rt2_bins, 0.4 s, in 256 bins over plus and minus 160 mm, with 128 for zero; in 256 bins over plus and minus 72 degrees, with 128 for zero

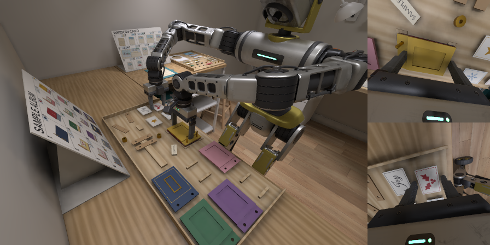R 380 -349 29, 0 0 -100, -100 -4 0, 58. L 397 -115 32, 0 0 -100, 4 -100 0, 102. Base. Camera 726 324 472, -49 -64 -59, -80 60 2

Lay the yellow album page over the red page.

0 128 128 128 128 128 128 148 128 128 128 128 128 127 0 128 128 128
